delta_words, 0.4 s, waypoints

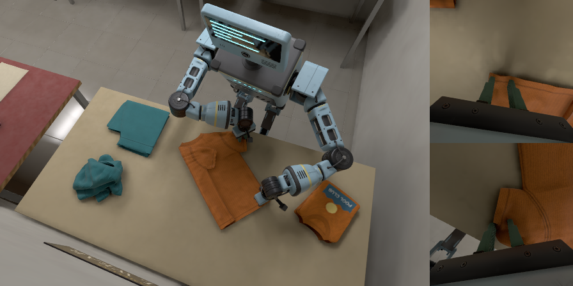R 112 1225 648, 0 100 -1, -88 -1 -47, 26. L 199 1225 314, 0 100 0, -88 0 -48, 28. Base. Camera 1239, -3 89 45, 100 3 0

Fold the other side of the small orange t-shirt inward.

R left 3 down 2 near 2 tipaway 0 close 9 L left 3 down 3 near 3 tipaway 0 close 10
